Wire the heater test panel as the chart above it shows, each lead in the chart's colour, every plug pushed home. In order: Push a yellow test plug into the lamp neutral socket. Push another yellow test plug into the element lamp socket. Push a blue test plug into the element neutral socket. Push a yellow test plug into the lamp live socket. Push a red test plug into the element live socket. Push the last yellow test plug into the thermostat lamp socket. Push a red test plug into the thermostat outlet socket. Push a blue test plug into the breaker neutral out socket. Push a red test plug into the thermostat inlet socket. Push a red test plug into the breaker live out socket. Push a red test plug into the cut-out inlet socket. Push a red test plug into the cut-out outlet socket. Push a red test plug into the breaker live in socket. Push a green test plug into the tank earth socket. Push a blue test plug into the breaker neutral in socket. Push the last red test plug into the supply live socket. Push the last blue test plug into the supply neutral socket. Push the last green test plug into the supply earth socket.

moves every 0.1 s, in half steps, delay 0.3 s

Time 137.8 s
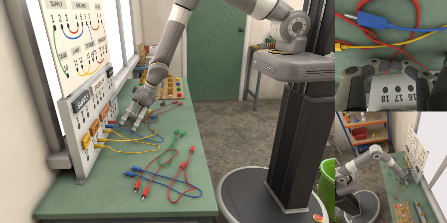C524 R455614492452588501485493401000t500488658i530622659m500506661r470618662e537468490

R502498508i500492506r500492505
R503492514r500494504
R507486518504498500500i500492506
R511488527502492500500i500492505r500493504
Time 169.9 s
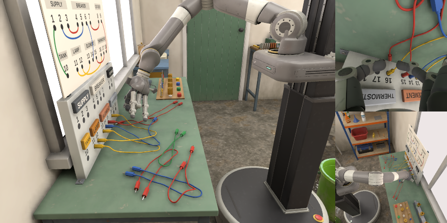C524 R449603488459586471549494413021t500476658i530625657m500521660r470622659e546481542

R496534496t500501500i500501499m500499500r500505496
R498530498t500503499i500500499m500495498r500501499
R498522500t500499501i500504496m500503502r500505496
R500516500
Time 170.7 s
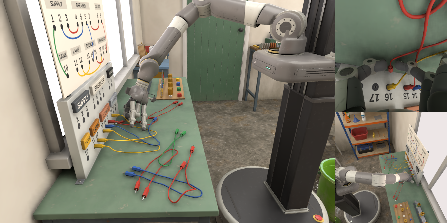C524 R447614487460586470549492413017t500479657i530622659m500519660r470624657e542489541

Rt500505500m500495500
Ri500502498m500495500
Rt500504501m500495500
Rm500495500
Rt500503501m500495500
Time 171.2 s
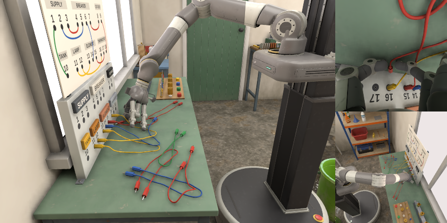C524 R447614487460586470548492413011t500482657i530623659m500516660r470625657e542489541

Rt500503500m500495500
Rt500504500m500495500
Rt500504500
Rt500504500m500495500
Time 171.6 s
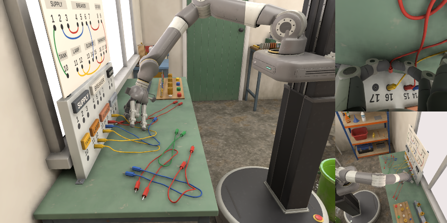C524 R448614487460586470548492413002t500485658i530623659m500510660r470625657e542489541

Rt500504500m500494499
Rt500500499m500498499
Rt500504498i500501499m500494496r500498502
R502502500t500506496i500497502m500489493r500494505
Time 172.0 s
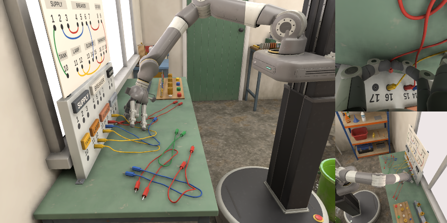C524 R448614487460586470548492413000t500488659i530623659m500508661r470625657e542489541

R504498504t500509495i500493506m500487492r500493506
R508492510i500491508r500493506
R513488517i500490508m500487492r500492506
R519490527i500491507r500492506
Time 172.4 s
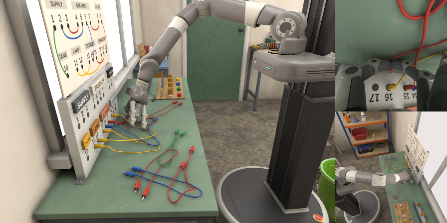C524 R448614487460586470548492413000t500488658i530621660m500507661r470622660e543489541

R525496531i500493505r500492506
R528498535r500492505
R528502535r500493504
R525506531i500497502r500497502
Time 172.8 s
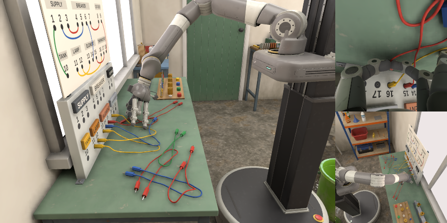C524 R451612492459586470548493413000t500488658i530613667m500507661r470613667e546485544

R521512525i500496502r500495503
R517516517r500495503
R514518509t500508495r500497502
Rt500503496i500501499m500493494r500505497
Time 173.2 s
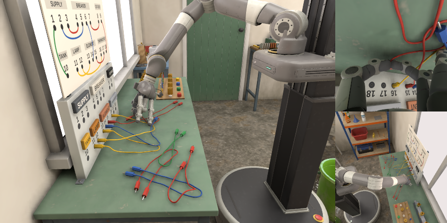C524 R456612499459586470548493412000t500488658i530610669m500507661r470606671e551484550

Rt500495499i500506496m500505498r500516489
Rt500489500i500511492m500513499r500516489
Rt500488500i500511491m500515500
Ri500510491m500511501r500510491
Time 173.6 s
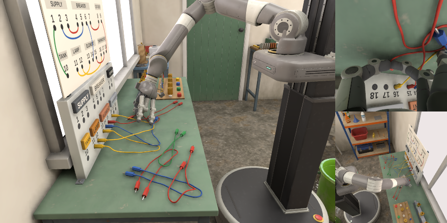C524 R457612500459586469546490412000t500488658i530611668m500507661r470605672e551485551

Rt500496500i500510491r500507494
Rm500501500
Ri500508493
Ri500509492
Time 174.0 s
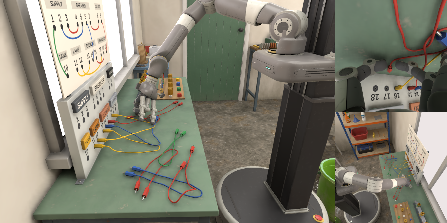C524 R458613500459586470547491412021t500477658i530618662m500521660r470621661e551485550

Ri500509492
R506504498502494500500i500509492
hold
hold
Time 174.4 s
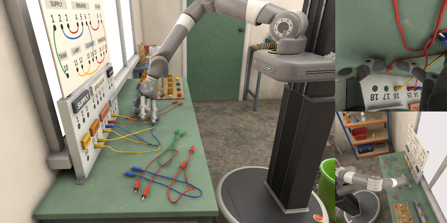C524 R458613500459586471547492412022t500476658i530624658m500522660r470625657e550484550

hold
Ri500507493
hold
hold
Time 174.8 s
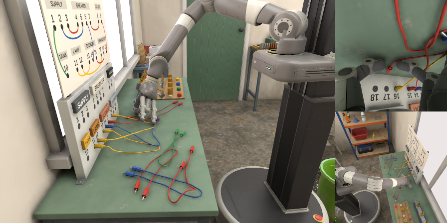C524 R458614500459586471547492412022t500476658i530625657m500522660r470625657e550485550

R508498498
R508492498
R512480499502496502500
R514470497502500502500
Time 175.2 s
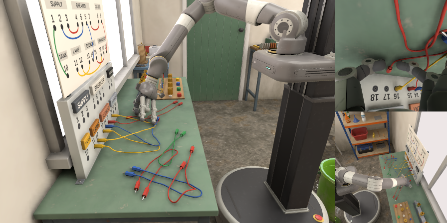C524 R458613500459586471547492412022t500476658i530625656m500522660r470625657e551484550

R512454495500506502500i500506494
R506444492500514502500
R494450490500522502500i500498502
R485466487500524502500i500495505
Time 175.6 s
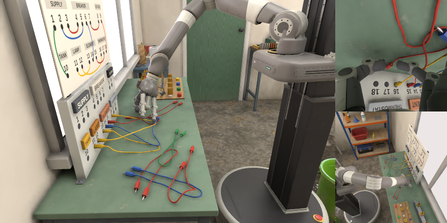C524 R459608500458586472545493411022t500476658i530627654m500522660r470625657e552476547

R481488487500520502500
R480506491500514502500
R484516495500508502500i500498502
R492516498
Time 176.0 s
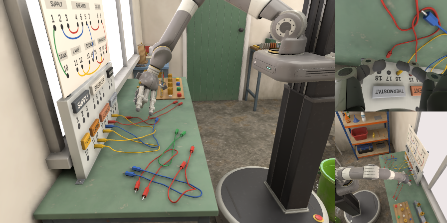C524 R457599498452585479530493405022t500476658i530627654m500522660r470625657e550463531

R500510500
hold
R500500500
hold
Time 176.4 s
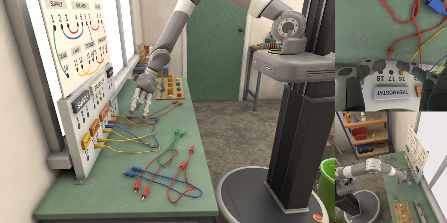C524 R455602497450585481525493403022t500476658i530625657m500522660r470625657e547464526

R498504498500502500500
R490518494500510500500
R480534489500518500500
R477544485500522500500
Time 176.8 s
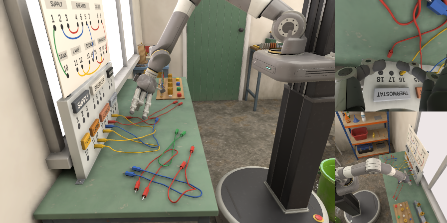C524 R455602497450585481524493403022t500476658i530625657m500522660r470625657e546464525

R478546489500520500500
R484536495502512500500
R490524500
R496512500
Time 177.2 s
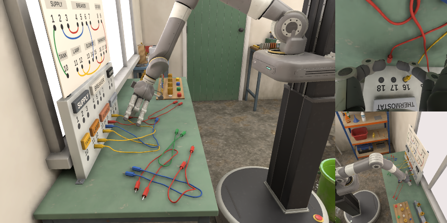C524 R450611495448585488510492401022t500476658i530625657m500522660r470625657e538469509

hold
Rt500503501m500496500
Rt500504501m500495500
Rm500495500
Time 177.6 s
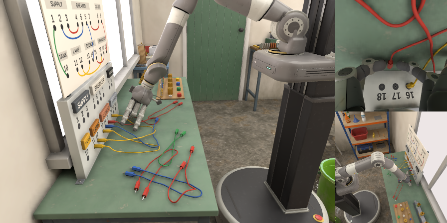C524 R449614495448585490508493401021t500477657i530625656m500522660r470625657e537471506

Rt500504501m500495500
Rm500495500
Rt500503500m500495500
Rt500503500m500495500
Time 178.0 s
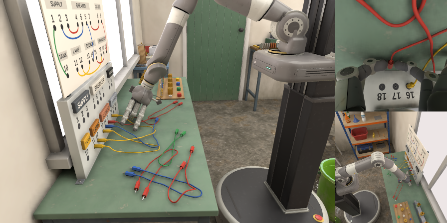C524 R449614495448585490508493401012t500481658i530626656m500516660r470625657e537471506

Rt500502498i500498502m500494497r500499501
Rt500510494i500493506m500483489r500496503
Rt500517490m500473481r500493506
Rt500519488i500493506m500471479r500492507
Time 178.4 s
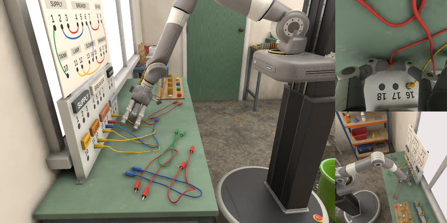C524 R449614495448585490508493401007t500482658i530626656m500513661r470625657e537471506

Ri500493506r500492506
Rt500519488i500493506m500471479r500492506
Ri500492506r500492506
Rm500470479r500492505
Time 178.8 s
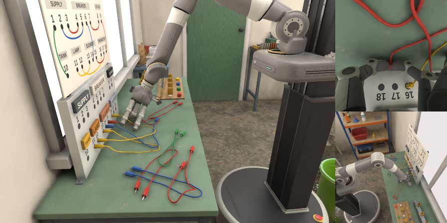C524 R449614495448585489509492401005t500483657i530623658m500512660r470618663e537472507

Rt500519488i500492506m500470478r500492505
R500502504r500492505
R500496504t500520488r500492505
R498482502i500492506r500492505
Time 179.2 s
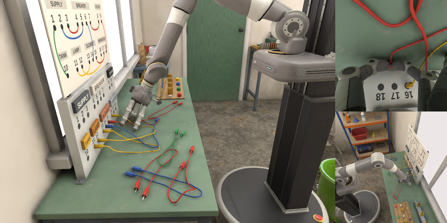C524 R449614494448585488509492401005t500484658i530622659m500512660r470611668e537472508

R498466500t500520487i500492506r500492505
R496454494502504500500i500492505m500469477r500493504
R497448486500508500500i500492505
R493454482500508500500i500492505
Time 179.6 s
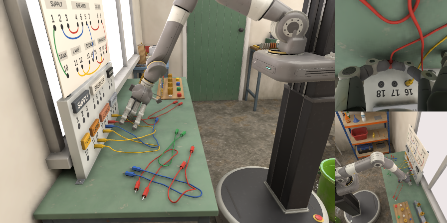C524 R449610494448585489509493401004t500484658i530614665m500512661r470604672e538468507

R489468479500508498500i500492505r500498501
R483486483i500492504
R480502489498504500500i500492504r500499500
R480510495i500493504
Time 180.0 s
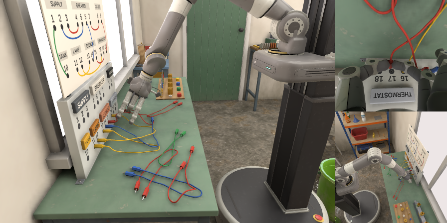C524 R448601491449586493504494400004t500484658i530605671m500512661r470598675e541462501

R482506499
R486502501i500496502r500496501
hold
hold
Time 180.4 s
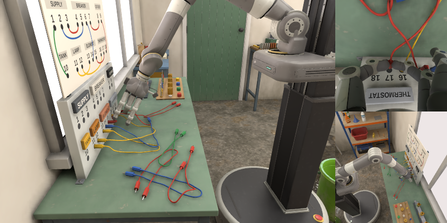C524 R445603490449586493504494400004t500484658i530597675m500512661r470599674e540465502

hold
hold
R494498500
R492494500498506502500
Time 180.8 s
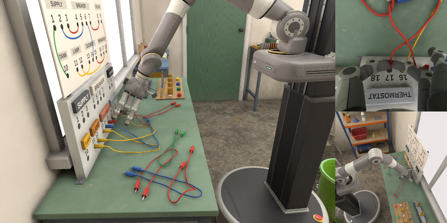C524 R444603490449585492504493400004t500484658i530594676m500512661r470598674e540465502

R488492501
R486494501
R488500499500502500500
R490502498t500517489i500499501m500472481r500498501
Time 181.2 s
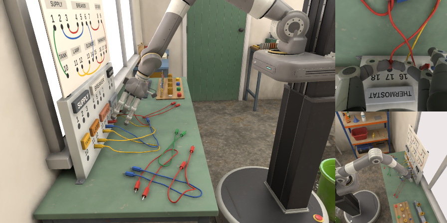C524 R443602490448585492503493400004t500484658i530594676m500512661r470596675e540465502

R492500500t500514491i500495502m500477485r500494503
R492500500t500511494i500494503m500482490r500494503
R492500500t500510495i500497501m500483491r500497502
R490498500t500512493i500501499m500481488r500500501
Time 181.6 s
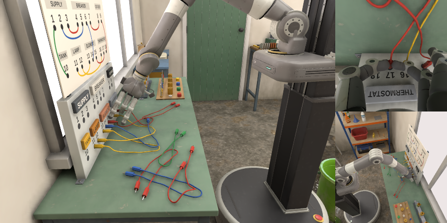C524 R441602490448585493502493400004t500484658i530593677m500512661r470594676e539466503

R488498501t500514492i500504498m500478486r500501499
R484498499t500516490m500475483r500502499
R482498499t500518489m500472481
R478496499t500519487m500470478
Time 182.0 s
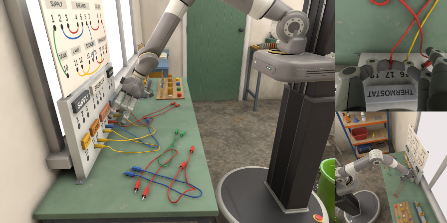C524 R440602490448585492503493400004t500484658i530591677m500512661r470592678e539467504

Rt500520487i500501500m500469477
R478496497
hold
hold
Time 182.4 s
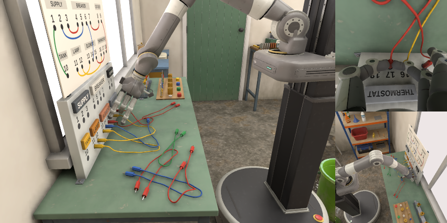C524 R440602490448585492504493400004t500484658i530594676m500512661r470593677e539468505

R486498499t500512493m500481488
R492498500500506500500t500501499m500498499r500501500
R494500500t500499500m500501500r500499500
R494500500498504500500t500497500m500503500r500499500
R502504498498494500500t500495500m500504500r500499500
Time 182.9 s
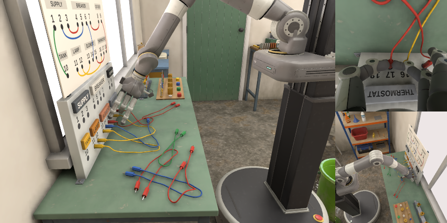C524 R440602490448585492504493400004t500484658i530594677m500512661r470593677e539467505

R510510498500484502500t500495500i500507497m500507500r500506497
R514516499500478504500t500497500i500517491m500505500r500521489
R512514497500478504500t500499500i500523486r500519490
R506508498500486502500i500520487m500500499r500522486
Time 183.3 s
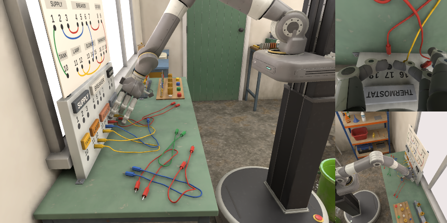C524 R441603490448585488510493401012t500480658i530595676m500516661r470593676e539468509

Ri500514489r500515489
Ri500508493
Rt500505500i500504496m500496500r500506495
Rm500495500
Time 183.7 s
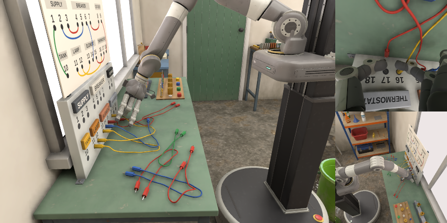C524 R442605489448584483522493403016t500479658i530621661m500518660r470619662e539471517

Rt500505500
Rt500504498i500504497m500493497r500499501
Rt500502500i500505496m500499500r500499500
Rt500503498i500503497m500493497r500498501
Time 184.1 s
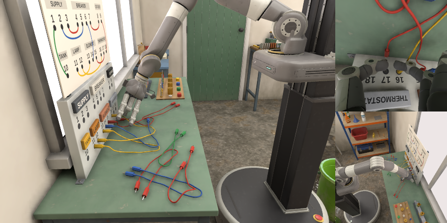C524 R442605489448584483521493403007t500483658i530620661m500514660r470625657e540471517

Rt500500501i500502498m500502501r500501499
R494500500i500502498m500502501r500505496
R488498501t500503501m500498502r500505495
R486498501t500505500
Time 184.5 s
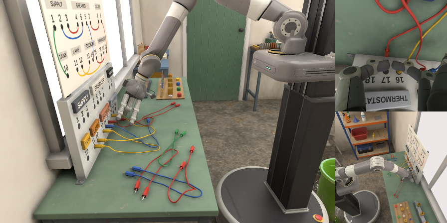C524 R442605489448584483521493403000t500486657i530621660m500509658r470619662e540471517

R486500501
R486502499t500503499i500502498m500497498r500501500
R484500501t500508495i500499500m500487492r500496503
R484500501t500514490i500496503m500477484r500493506
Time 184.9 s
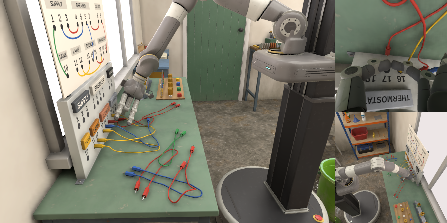C524 R440605489448584483521493403000t500488658i530622659m500509661r470624657e539473518

R484500501t500518487i500494505m500472479r500493506
R492502498i500495504r500492506
Ri500496503r500492506
Ri500496503r500492506
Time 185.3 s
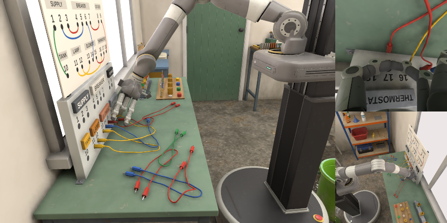C524 R437604490448584482522493403000t500490657i530615666m500507659r470619662e538475520

R494502498t500515489i500494504m500476482r500492505
Rt500513491i500493504m500479485r500493504
R496502498t500506494i500499500m500488490r500500499
R500502498t500493499i500510493m500504498r500512492
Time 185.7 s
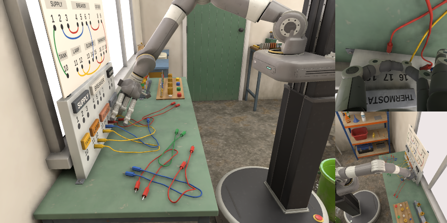C524 R437604490448584482522493403000t500490656i530610669m500506658r470610668e538475521

R506502498t500484502i500517487m500517501r500518488
R516498499t500483503i500516487m500520503r500515489
R526488503500498500500t500488502i500509492m500519504
R532476507500496498500t500495500m500508502
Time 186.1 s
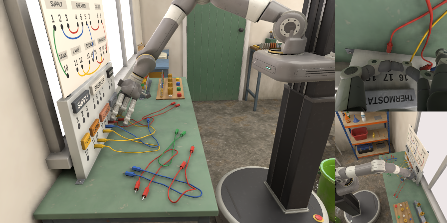C524 R437604489448584482522493403001t500485656i530616665m500510656r470617663e539475520

R531474513500496498500t500499500i500503497m500500501
R529480513500496498500t500501500i500503497m500497500
R522492509500496498500i500505496m500497500
R514502507500496498500i500505496m500498500
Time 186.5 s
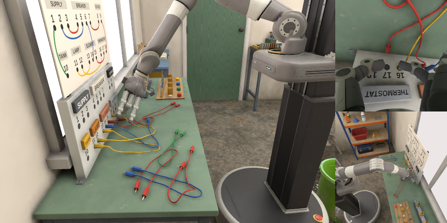C524 R444600491449584481524493403029t500474657i530621661m500526660r470625657e542469522

R504512506m500498500
R498516502t500501500i500504497
R498510498i500502498
Rm500499500
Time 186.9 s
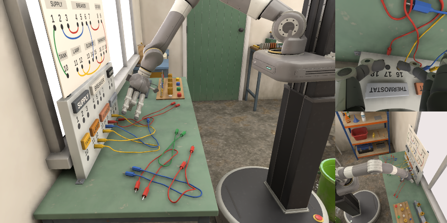C524 R447600492450585480526492404025t500475658i530623659m500523660r470625657e544468526

Rt500501500
Ri500502498
R500504500
R494514498i500503497
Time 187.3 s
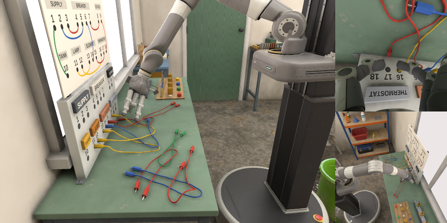C524 R447602492450584480526492404023t500475658i530623659m500522660r470625657e544469526

R486526495
R480538495
R478542495
R484538495
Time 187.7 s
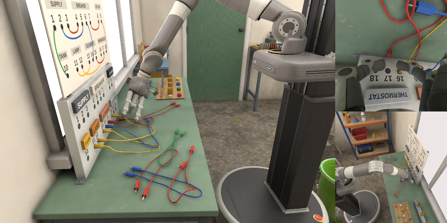C524 R445605492451585480526492404022t500476658i530622659m500522660r470625657e542472525

R490530498
R492520498
R490510498
Ri500502498
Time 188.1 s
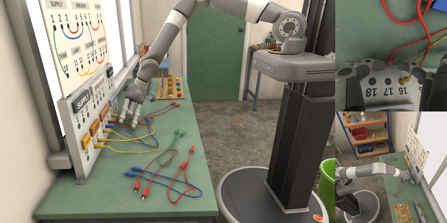C524 R442613491451585480526492404022t500476658i530622659m500522660r470625657e538480524

R496504500i500502498
Rt500500501
Rt500504501m500495500
Ri500501499
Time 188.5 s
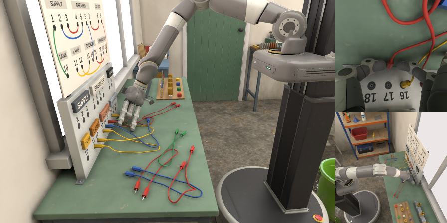C524 R441614490451585479526492404022t500476657i530623658m500522660r470625657e537482525

Rt500504501m500495500
Rt500503501m500495500
Rt500503500m500495500
Rt500503500m500495500
